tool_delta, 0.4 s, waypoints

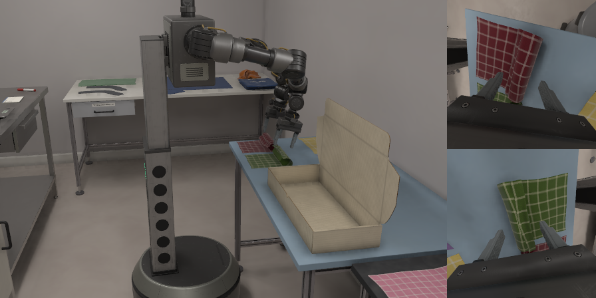R 282 696 2001, -24 97 -4, -96 -25 -16, 74. L 249 695 2200, -24 97 -4, 96 24 17, 75. Base. Camera 776, 0 34 94, 100 1 0

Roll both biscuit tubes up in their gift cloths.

R500499509499500500500 L500500509501500500499 B500500500
